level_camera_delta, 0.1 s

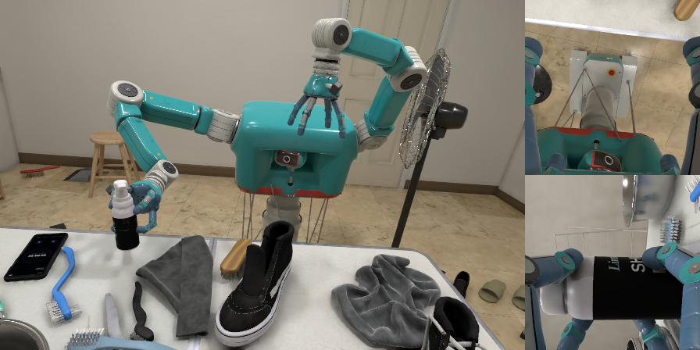R -256 372 595, -5 4 -100, 70 71 -1, 57, tips 0 -38 122, 39 0 123, 0 32 122, -29 0 121. L 150 186 784, -2 100 -2, -59 -3 -80, 126, tips 0 73 123, 72 0 123, 0 -72 124, -72 0 123. Camera 512, 3 38 92, 100 -9 0

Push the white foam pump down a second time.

R471521486500511500485t500530488i457500478m500464481r532500482 L500500500i500500500m500500500r500500500
